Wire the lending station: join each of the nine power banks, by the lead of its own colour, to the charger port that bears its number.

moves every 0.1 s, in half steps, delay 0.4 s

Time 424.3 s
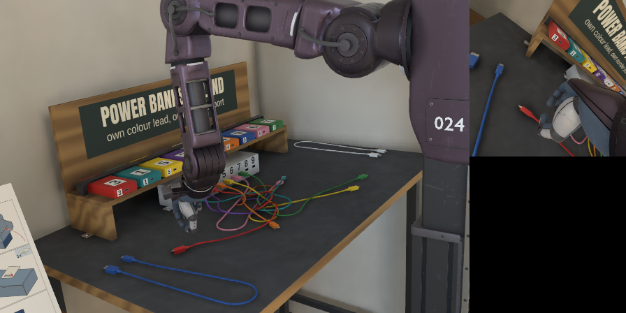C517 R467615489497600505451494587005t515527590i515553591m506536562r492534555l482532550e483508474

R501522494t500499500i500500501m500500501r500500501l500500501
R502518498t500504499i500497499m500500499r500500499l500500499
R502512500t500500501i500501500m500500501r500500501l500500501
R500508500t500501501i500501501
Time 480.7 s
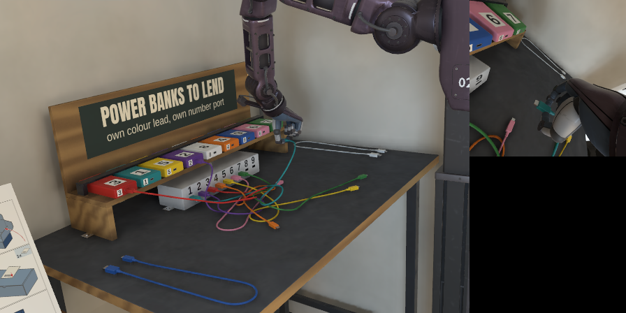C517 R528596577500600500566500575002t515528590i518547591m505538552r491535547l482535543e519490532

R502498498500498500500
hold
hold
hold
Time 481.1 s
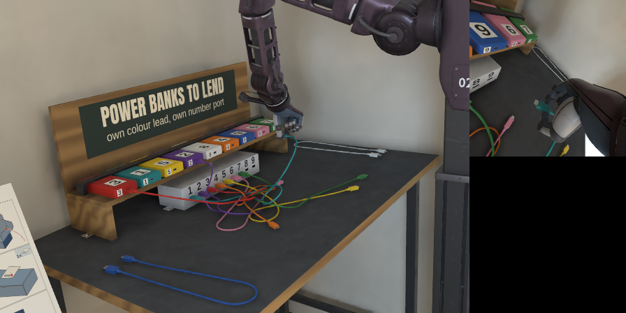C517 R528593576500600500555500584002t516528590i519547591m505538552r491536547l482535543e517489528

hold
R504500497
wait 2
R502500500
Rt503509496i498490494
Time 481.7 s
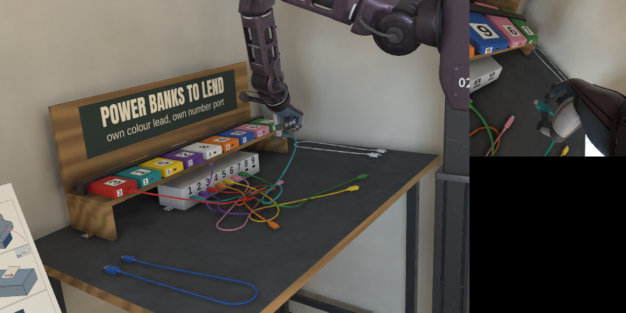C517 R528593576500600500554500584002t516528590i520547591m505538552r491536547l482535543e517489528

hold
hold
Ri501492495
Ri501493496
hold
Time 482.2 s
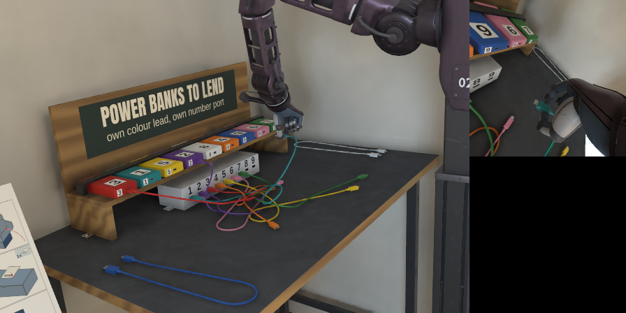C517 R528593577500600500554500584002t517528590i518547591m505538552r491536547l482535543e517489528

hold
hold
B502500500
B510500500
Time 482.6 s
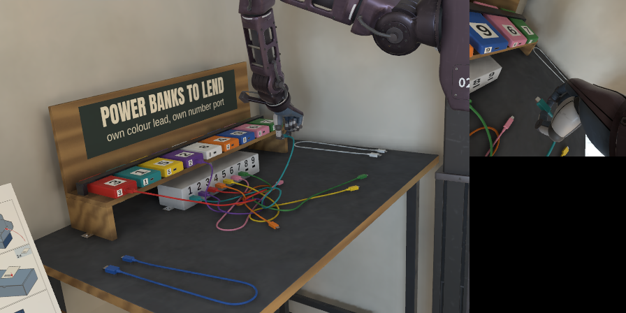C517 R528593576500600500554500584002t519528590i516547591m505538552r491536547l482535543e517489528

B522499500
B534499500
Rt499509497 B544499500
B552499500
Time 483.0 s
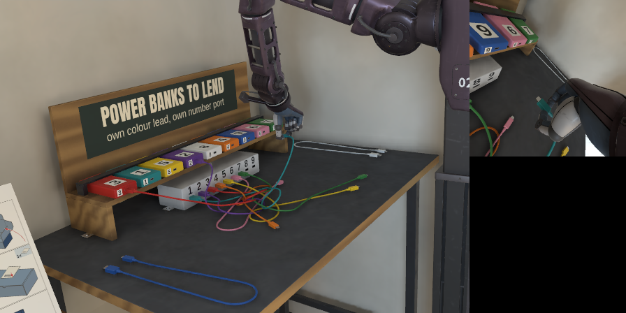C517 R528593576500600500554500584002t519528590i516547591m505538552r491536547l482535543e516489526

B559498500
B563498500
B565498500
B564498500
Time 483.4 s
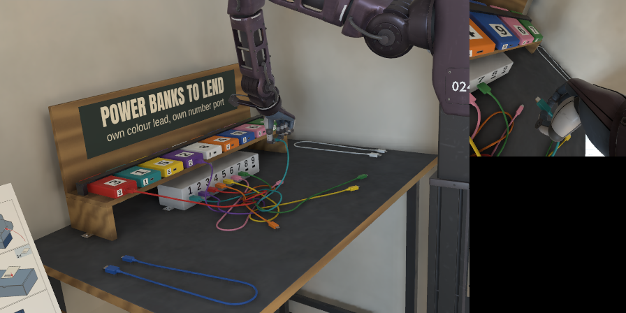C517 R518593563500600500554500584002t518528590i515547591m505538552r491536547l482535543e505489512

B561498500
B555499500
B549499500
Rt500509495i502492495 B540499500
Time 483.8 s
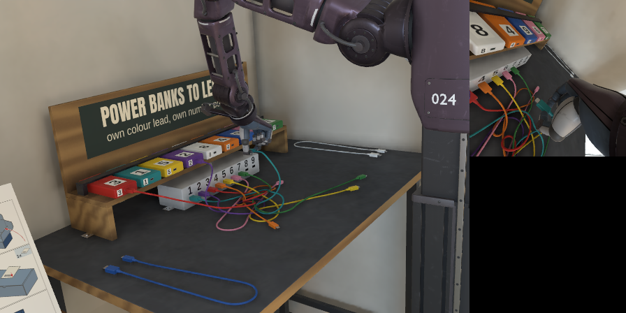C517 R501593542500600500554500584002t517528591i515547591m505538552r491536547l482535543e488489490

B528499500
B517499500
hold
hold
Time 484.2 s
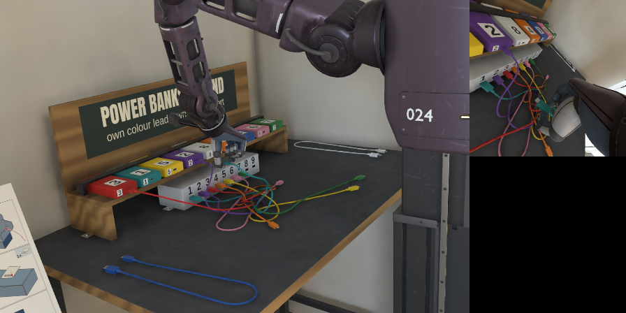C517 R487593523500600500554500584002t517528591i515547591m505538552r491536547l482535543e475489473

hold
hold
hold
R492500489500494500500
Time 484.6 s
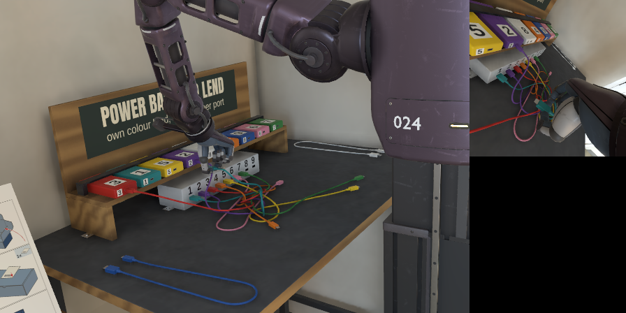C517 R483593518500600500554500584002t516528590i517547591m505538552r491536547l482535543e472489470

R486500486500488500500
R474500478500478500500
R465502469500470500500
R458502462500464500500
